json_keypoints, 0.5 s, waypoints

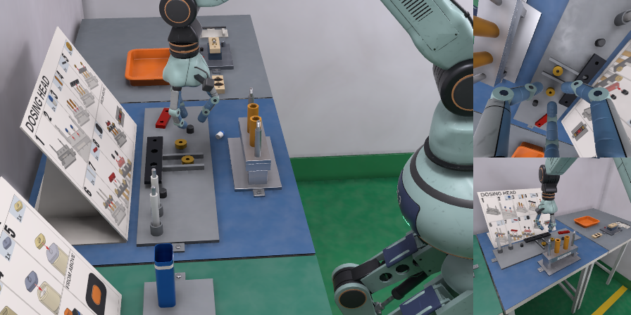R 512 -71 113, -3 1 -100, 100 2 -3, 34, tips 0 -25 145, 21 13 145, -21 12 145. Camera 457 1102 811, -3 -82 -56, -100 3 1
{"arm": {"points": [515.0, -71.6, 233.0, 484.8, -71.0, 113.8, 538.5, -70.0, 112.3], "thumb": [0.0, -25.0, 145.1], "index": [21.5, 12.7, 145.2], "middle": [-21.4, 12.2, 145.1]}}

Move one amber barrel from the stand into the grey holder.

{"arm": {"points": [383.2, -91.5, 279.9, 353.9, -92.2, 160.2, 410.6, -91.0, 159.7], "thumb": [0.0, -26.5, 146.7], "index": [23.2, 13.6, 146.4], "middle": [-23.2, 13.5, 146.4]}}
